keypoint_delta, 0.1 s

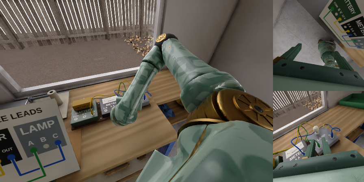R -21 393 408, 10 46 88, 99 2 -13, 23. L -505 188 -82, 5 100 -4, 62 0 79, 110. Base. Head -52 41. Camera 520, 0 65 76, 100 0 0

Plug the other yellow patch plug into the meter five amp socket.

R498496501510503499509504495 L500500500 B500500500
